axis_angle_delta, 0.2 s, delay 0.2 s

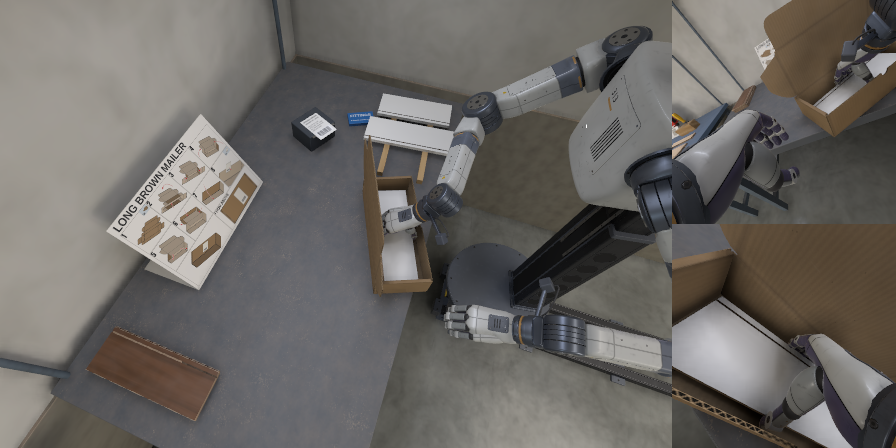R 539 153 23, 4 -5 -100, 97 24 3, 96, tips 15 -15 121, 21 112 121, 4 110 124, -13 110 120, -28 104 102. L 353 399 120, 25 -18 -95, -97 -1 -26, 45, tips 15 -17 124, 21 -77 125, 4 -77 125, -13 -78 122, -27 -80 109. Base. Camera 610 689 982, 10 -49 -86, -98 -20 0

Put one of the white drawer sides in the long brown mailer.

right position: 0.0 0.0 -1.0; rotation: -0.26 0.95 0.14 1.2; thumb: -0.3 1.3 0.2; index: 0.0 -1.1 0.3; middle: 0.0 -0.9 0.1; ring: 0.0 -0.6 0.2; little: 0.0 0.0 0.0
left position: 0.0 0.0 0.0; gripper: 4.5; thumb: 0.0 0.1 0.0; index: 0.0 0.0 0.0; middle: 0.0 0.1 0.0; ring: 0.0 0.0 0.0; little: 0.0 0.0 0.0
base: 0.0 0.0 0.0
